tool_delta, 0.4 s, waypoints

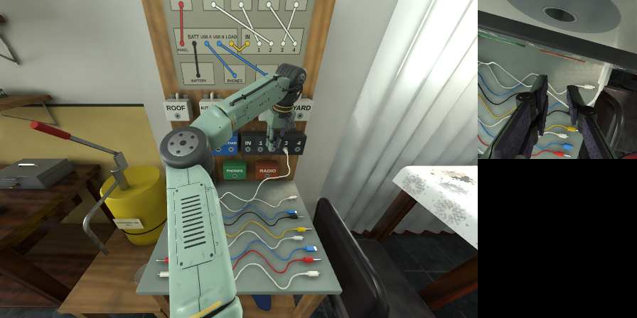R 139 293 566, -4 98 20, 97 -1 25, 23. Base. Head 0 33. Camera 579, 0 54 84, 100 0 0

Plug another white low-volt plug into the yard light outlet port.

R483397546509499447500 B500500500 E500500
